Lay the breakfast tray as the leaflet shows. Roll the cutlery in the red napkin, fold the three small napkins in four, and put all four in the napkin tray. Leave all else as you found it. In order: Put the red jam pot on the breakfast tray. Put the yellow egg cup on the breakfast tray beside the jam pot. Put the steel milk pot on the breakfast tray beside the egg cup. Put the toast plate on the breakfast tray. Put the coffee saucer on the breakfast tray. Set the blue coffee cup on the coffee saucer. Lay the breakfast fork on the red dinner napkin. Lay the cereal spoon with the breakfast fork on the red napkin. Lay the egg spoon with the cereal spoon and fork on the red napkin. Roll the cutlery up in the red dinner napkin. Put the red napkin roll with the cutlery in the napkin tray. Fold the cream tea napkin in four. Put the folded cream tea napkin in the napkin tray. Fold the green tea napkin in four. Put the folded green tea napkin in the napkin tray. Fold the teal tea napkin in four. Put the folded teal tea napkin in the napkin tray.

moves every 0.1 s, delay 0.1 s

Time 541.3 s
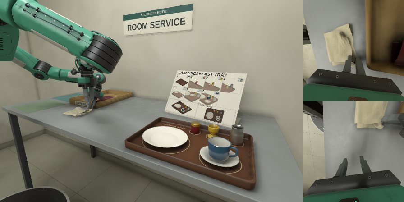C514 R414555462500600500519500598040e460495382 L397580504469590470565543563014e321517515

L502487504503500497500
L502484505504500496500
L500486504504499496508
L496486501505498496500
L491487500505498496514
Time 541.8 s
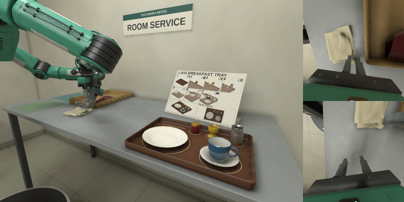C514 R414555462500600500519500598040e460495382 L398574506475594476567535566022e317517519

L484487497507497494500
L478486496508495493515
L475485495508495493500
L475486495508495493513
L474488494508495494500
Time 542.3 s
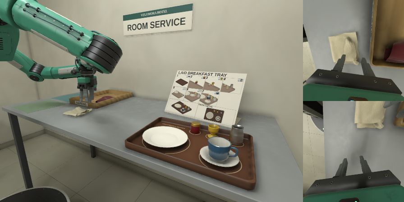C514 R414555462500600500519500598040e460495382 L389567505488598487565518574061e302522525

L473489493507495494511
L473491492506496495500
L474494492505496496505
L478497493503497497500
L484498495502498498500
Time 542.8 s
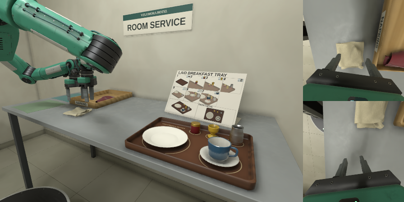C514 R414555462500600500519500598040e460495382 L376562501498600498560502580080e288527527

L491499497501499499500
hold
hold
L499504492501500500490
L499510484502500499471
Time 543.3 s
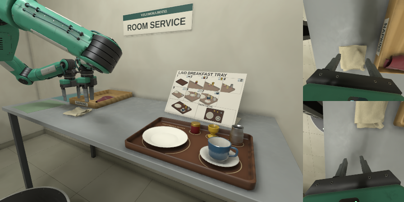C514 R414555462500600500519500598040e460495382 L373562500500600500558501581080e286527526

L500517475502500499500
L500520471502499499484
L500520471502499498500
L499518474502499498496
L499516481
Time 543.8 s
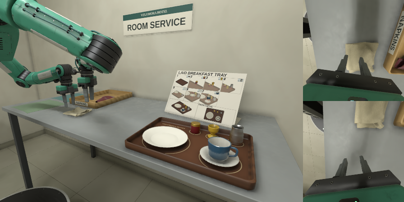C514 R414555462500600500519500598040e460495382 L373572487502600503558496582032e287533518

L500514489501500499500
L500514495
L500514498
L499512499500500500500
L499509499
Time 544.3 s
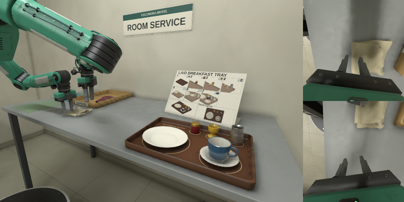C514 R414555462500600500519500598040e460495382 L374580483503600505557495582032e286535515

L499508499
L499508499
L499505500
hold
hold
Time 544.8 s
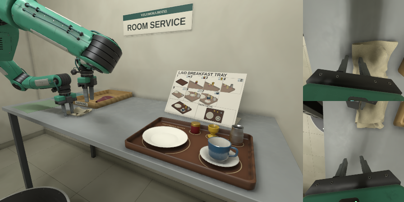C514 R414555462500600500519500598040e460495382 L374583483503600505557494582032e286535515

L499502501500500500495
L499502502500500500491
L500502502
L499502502500500501494
L500503502
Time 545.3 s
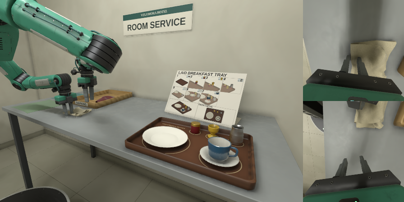C514 R414555462500600500519500598040e460495382 L374583483503600505558494582017e286535515

L499503502500500500496
L499503502
L499503502500500501496
L500503503
L500503503500500501497
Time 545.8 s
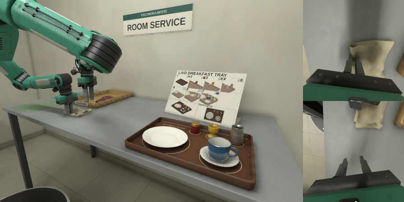C514 R414555462500600500519500598040e460495382 L375583484503600505558494582005e287535515

hold
L499504502
L499504503500500500500
L500504503
hold
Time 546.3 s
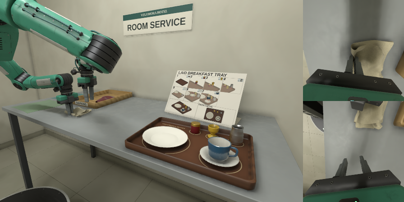C514 R414555462500600500519500598040e460495382 L376583485503600505558494581005e287535515

hold
L498504501
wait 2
L499497503499500501500
L500491505
L502486506499499501495
L502483506498500501500
